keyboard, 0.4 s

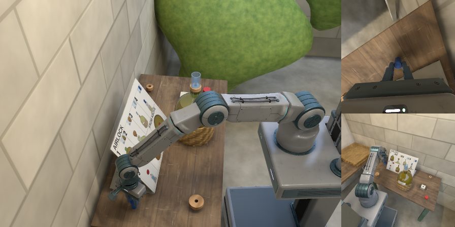R -170 1203 744, 0 100 0, -83 0 55, 23. Base. Camera 1952, -1 70 72, 100 2 0

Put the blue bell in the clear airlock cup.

> d45 r65 w24 e5 x4
